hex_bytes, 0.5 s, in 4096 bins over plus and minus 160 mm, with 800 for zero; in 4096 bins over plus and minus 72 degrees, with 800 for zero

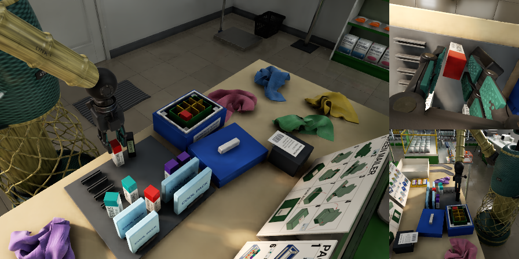R -229 642 588, 0 100 0, 78 0 62, 38. Base. Camera 756, 4 69 72, 100 -6 0

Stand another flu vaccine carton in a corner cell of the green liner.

7FB7FF7FD800800800D1B800800800
